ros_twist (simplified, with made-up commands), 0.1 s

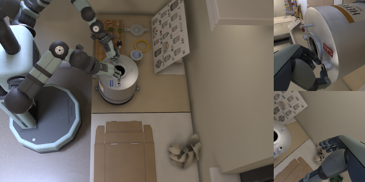R 453 -216 1227, 0 0 -100, 100 0 0, 81, tips 13 -10 103, 18 89 104, 3 90 105, -11 90 102. L 539 -1 1000, 70 -3 -72, 12 99 8, 8, tips 14 -24 90, 15 -53 92, 5 -36 62, -8 -34 55. Base. Camera 413 -730 2264, 14 38 -91, 99 -14 9

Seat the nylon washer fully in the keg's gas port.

right_twist: {linear: {x: 0.001, y: -0.003, z: -0.001}, angular: {x: 0.00, y: 0.00, z: 0.00}}
right_gripper: {position: 0.081}
right_thumb: {thumb_x: 0.000, thumb_y: 0.000, thumb_z: 0.000}
right_index: {index_x: 0.000, index_y: 0.000, index_z: 0.000}
right_middle: {middle_x: 0.000, middle_y: 0.000, middle_z: 0.000}
right_ring: {ring_x: 0.000, ring_y: 0.000, ring_z: 0.000}
left_twist: {linear: {x: -0.005, y: 0.005, z: -0.006}, angular: {x: 0.09, y: -0.02, z: -0.01}}
left_gripper: {position: 0.003}
left_thumb: {thumb_x: -0.004, thumb_y: -0.017, thumb_z: -0.003}
left_index: {index_x: 0.002, index_y: 0.009, index_z: -0.008}
left_middle: {middle_x: 0.000, middle_y: 0.000, middle_z: 0.000}
left_ring: {ring_x: 0.000, ring_y: 0.000, ring_z: 0.000}
cmd_vel: {linear: {x: 0.000, y: 0.000}, angular: {z: 0.00}}
